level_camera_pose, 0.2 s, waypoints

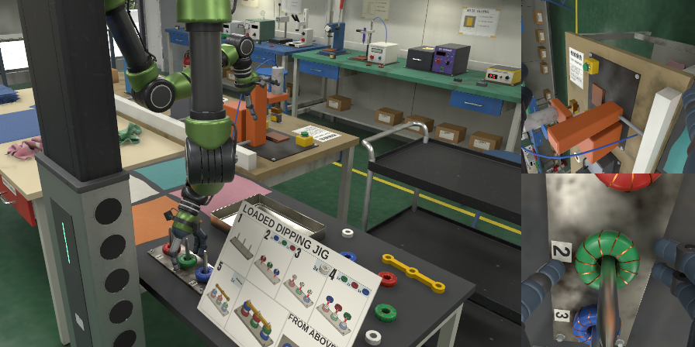R -196 784 1156, 0 100 0, 55 0 83, 76, tips 0 -47 145, 12 46 147, -12 46 147. L 23 456 1688, 55 67 51, -49 74 -46, 126, tips 0 75 145, 12 -74 147, -12 -74 147. Base. Camera 814, 1 41 91, 100 -2 0
R451696539500600500555500583076t500500500i500500500m500500500 L506614672555567551451574454126t500500500i500500500m500500500 B500500500

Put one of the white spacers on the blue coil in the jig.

R451695539500600500555500583074t500503500i500498500m500498500 L506614672555567551451575454126
